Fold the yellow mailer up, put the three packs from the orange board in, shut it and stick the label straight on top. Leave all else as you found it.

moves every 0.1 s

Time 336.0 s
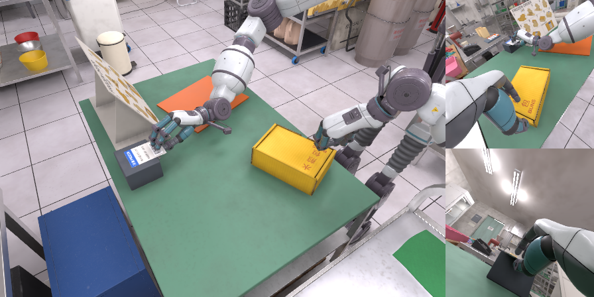C546 R447663412432547444463412471009t522543653i530573655m505572655e542610539 L578650395511597522598486512029t521476654i522407655m509446593e690613319

Rt500504500i500495500m500494500
Rt500504500i500495500m500494500
Rt500505500i500494500m500495500
Rt500503500i500495500m500499499
Rt500505498i500497498m501497498
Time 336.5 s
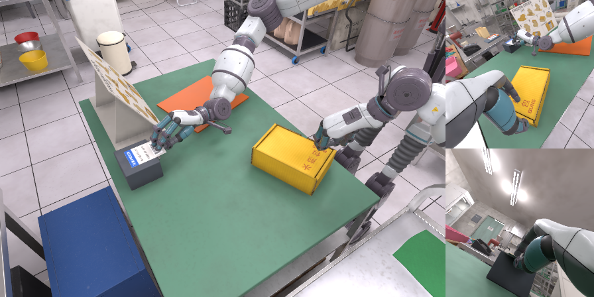C546 R447663412432547444463412471001t522546654i530567655m505568655e542610539 L578650395511597522598486512029t521476654i522407655m509446593e690613319

Rt501510496i500495497m501496497 L500500500
Rt501514495i499492496m501494497
Rt501512496
hold
Ri500492497
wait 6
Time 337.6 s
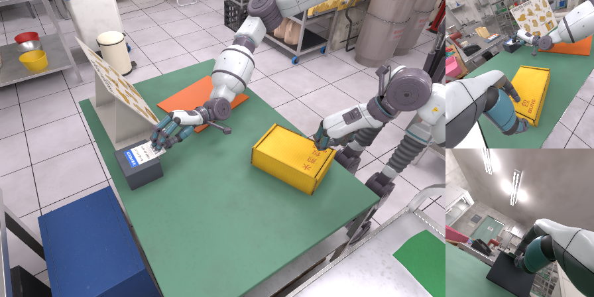C546 R447663412432546444464411471000t522549652i530567654m506567654e541610538 L578650395511597522598486512029t521476654i522407655m509446593e690613319

R500500500
R499493499500500501500
R498485499499500501500
R498477499498500502500
R498472500497500503500
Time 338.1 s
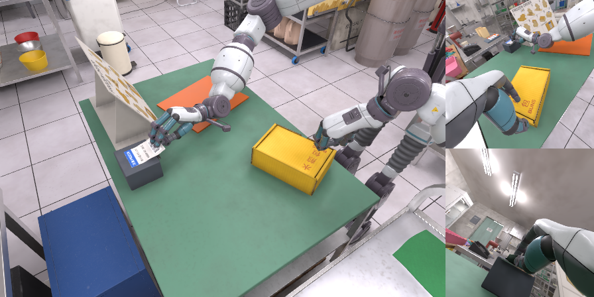C546 R446658411431545443465410472000t522550652i530566654m506565654e541609540 L578650395511597522598486512029t521476654i522407655m509446593e690613319

R498467500496500504500e496489505
R499464499496500504500t501505498i500495498m500497499
R506463500496499504500
R517466503496498504500
R532476508497497504500t501507498e503492525
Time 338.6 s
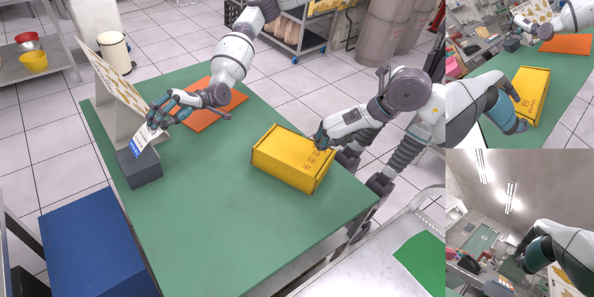C546 R448639411429536440472407478000t522549652i530566654m506565654e540604545 L578650395511597522598486512029t521476654i522407655m509446593e690613319

R544486511498496503500t501508498i500494498e506493529
R551494513498495502500t501510497m500497499e508496530
R553497512498494501500i499493497e509497529
R554500512499494501500t502510496i499492497m500496498e510498527
R553499512499495501500t502510497e510497526
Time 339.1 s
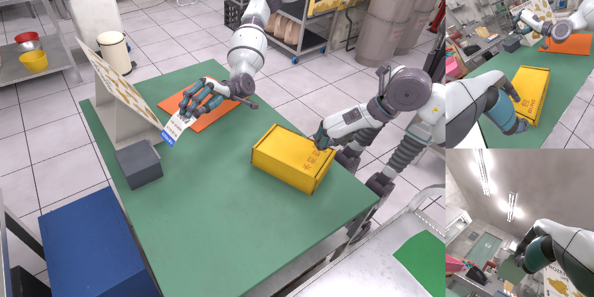C546 R475635416433532434477405478000t522550652i530566654m506565654e545602560 L578650395511597522598486512029t521476654i522407655m509446593e690613319

R553498512499495501500e510497524
R553499512499494501500e510498522
R553499512499494501500e510498521
R553500513499494501500e509498520
R553499512498494501500e509498518
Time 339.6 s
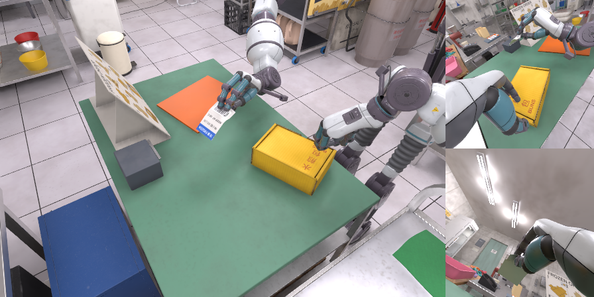C546 R503634422438530427480405477000t522550652i530566654m506565654e550600572 L578650395511597522598486512029t521476654i522407655m509446593e690613319

R553499512498495501500e510499517
R554498512499495501500e510499515
R554500512499495500500e509500514
R553502507499495500500
R552506500499495501500
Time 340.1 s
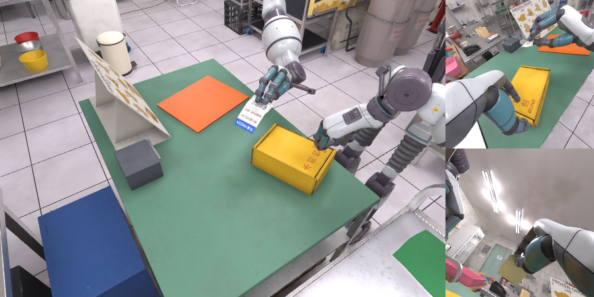C546 R531633427444528422483404478000t522550652i530566654m506565654e555600580 L578650396511597522598486512029t521476654i522407655m509446593e690613319

R550513490
R546518483499498500500
R536518481t502508498i500493498m500497499e501526478
R525514484t501506498i500495498m500498499
R513507490t501507498i500494498
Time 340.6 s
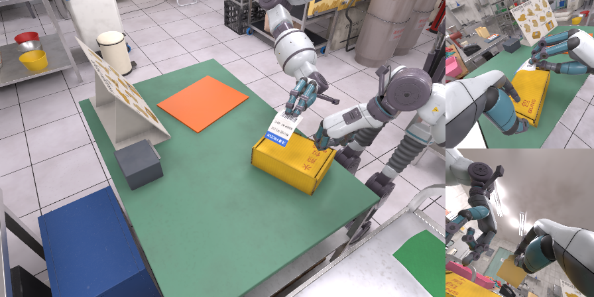C546 R551640420446527420484404478000t522550653i530566654m506565654e557612572 L578650395511597522598486512029t521476654i522407655m509446593e690613319

Rt501506498i499495498
hold
hold
R501506497500499500500 L497499498499504500500
R502511494 L493497496498508500500
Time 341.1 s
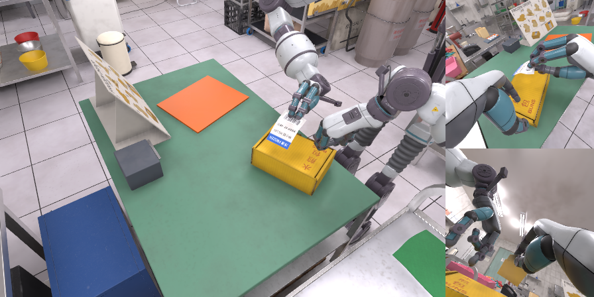C546 R553642418447527420484404478000t522549653i530566654m506565654e557614570 L577650395511597521599486510029t521476654i522407655m509446593e689613319

R502515492500499500500 L488495494496512501500
R503514492500499500500 L486494493495515502500
R503514495 L485493492495517502500
R503513498501499500500 L485493492495518502500
R502512501 L484493492494518502500e484487496
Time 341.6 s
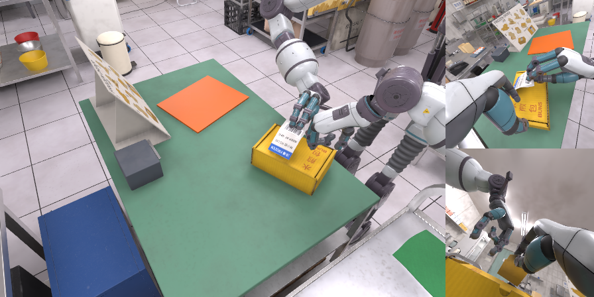C546 R555649414448527419485404477000t522549653i530566654m506565654e558618567 L570647391513599510598489484029t521476654i522407655m509446593e682609317

R501510501 L484493492494517502500e484487496
R501509502 L484494492494517502500
R501510501e499503497 L482496495495517502500
R500506501 L473503503496513502500
L464511512497508501500
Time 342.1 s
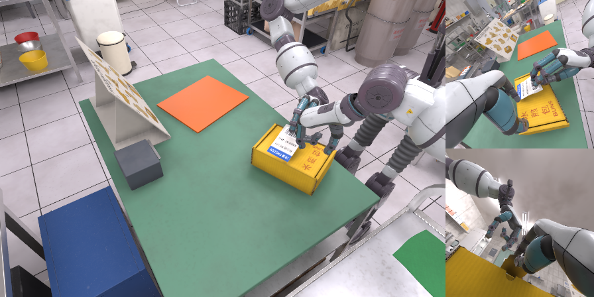C546 R555654415448527419485404477000t522549653i530566654m506565654e558620566 L560645388510599496590490457029t521476654i522407655m509446593e672605318

L465513516499504500500
L474510514
L487506508
hold
hold
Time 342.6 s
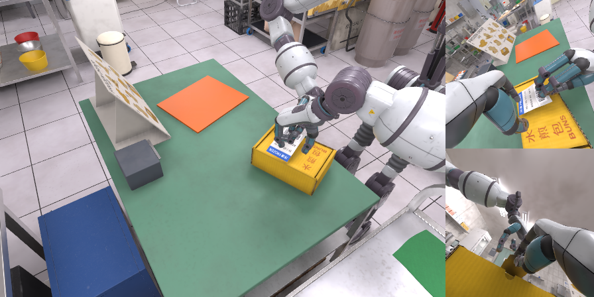C546 R555654415448527419485404477000t522549653i530566654m506565654e558619566 L549649394510599495588489454029t521476654i522407655m509446593e660608323

hold
R500501501500499500500 L501504500
R500500502500497500500 L501507500
R500500502500497500500 L502508500
R501499501499497500500 L503506500
